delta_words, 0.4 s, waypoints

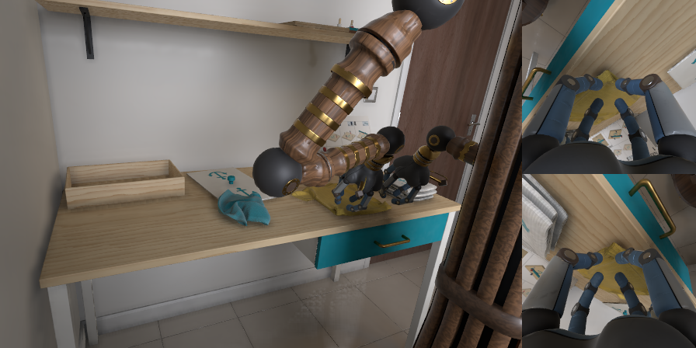R 517 429 1140, -22 86 46, -90 -1 -43, 40, tips 0 -30 179, 30 0 179, 0 30 179, -30 0 179. L 326 429 1054, -21 86 46, -91 0 -41, 40, tips 0 30 179, 29 0 179, 0 -30 179, -30 0 179. Base. Camera 498, 2 32 95, 100 -7 0

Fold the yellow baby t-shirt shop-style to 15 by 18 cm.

R right 19 up 64 away 87 tipnear 4 tipright 3 open 1t500500500i500500500m500501500r500500500 L left 70 up 76 away 5 tipnear 24 tipright 10 open 1t500500500i500500500m500500500r500500500 B500500500
